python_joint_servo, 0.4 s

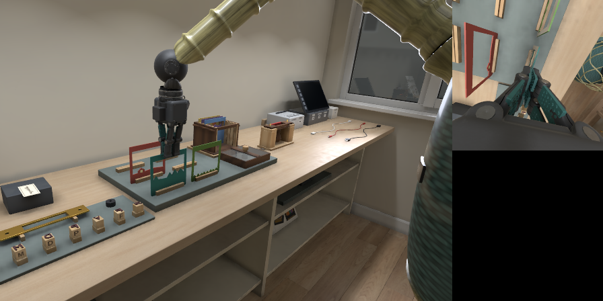R joints 129 13 29 96 -42 -48 -36, 780 -85 144, 0 0 -100, -98 21 0, 1. Torso joints 594. Camera 265 543 424, 45 -84 -32, -87 -49 7
arm.servo_j([2.252, 0.220, 0.509, 1.677, -0.734, -0.833, -0.628])
arm.gripper.move(0.001)
torso.move(0.594)

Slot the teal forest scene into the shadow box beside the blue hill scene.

arm.servo_j([2.331, 0.239, 0.535, 1.670, -0.690, -0.923, -0.660])
arm.gripper.move(0.000)
